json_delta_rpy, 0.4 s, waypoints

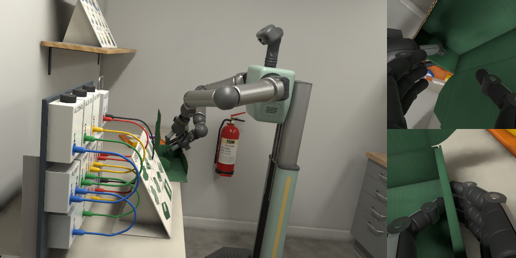R 538 -110 888, 78 -8 -62, -6 -100 4, 3, tips 0 -15 143, 23 5 145, 0 6 146, -23 7 147. L 507 26 994, 20 -56 -81, 76 61 -23, 66, tips 0 43 145, 23 -41 147, 0 -41 146, -23 -41 147. Base. Camera 579 1816 1451, -9 -97 -21, -99 6 13

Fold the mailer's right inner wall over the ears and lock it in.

{"right": {"position": {"x": 0.2, "y": -0.5, "z": -0.4}, "rotation": {"roll": 0.0, "pitch": 0.4, "yaw": 0.3}, "grip": 0.00, "thumb": {"thumb_x": 0.0, "thumb_y": 13.0, "thumb_z": -6.0}, "index": {"index_x": 0.0, "index_y": -6.5, "index_z": -3.0}, "middle": {"middle_x": 0.0, "middle_y": -8.0, "middle_z": -3.5}, "ring": {"ring_x": 0.0, "ring_y": -8.0, "ring_z": -3.5}}, "left": {"position": {"x": -14.9, "y": 17.0, "z": 0.0}, "rotation": {"roll": 6.7, "pitch": -5.7, "yaw": -8.1}, "thumb": {"thumb_x": 0.0, "thumb_y": -0.7, "thumb_z": -0.2}, "index": {"index_x": 0.0, "index_y": -0.4, "index_z": 0.0}, "middle": {"middle_x": 0.0, "middle_y": -0.1, "middle_z": -0.1}, "ring": {"ring_x": 0.0, "ring_y": -0.3, "ring_z": 0.0}}, "base": {"forward": 0.1, "left": 0.1, "turn_left": 0.1}}
